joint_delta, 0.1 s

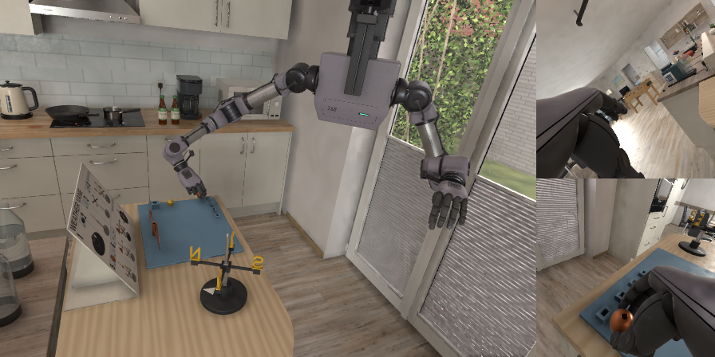R joints -12 57 60 104 -85 -91, 201 -565 46, -32 19 -93, 51 86 0, 29, tips 15 24 124, 22 68 125, 5 67 125, -11 40 62, -27 38 56. L joints -8 32 133 20 -50 15, 499 313 332, 54 -9 -84, -82 16 -54, 96, tips 15 12 123, 26 -105 124, 5 -106 125, -16 -106 122, -40 -102 103. Torso joints 670. Base. Camera 1372 87 765, -87 -25 -42, -33 94 11

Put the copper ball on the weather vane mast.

R447547556562527522485t501511498i500495499m500492498r500500498l500500499 L500500500500499500500
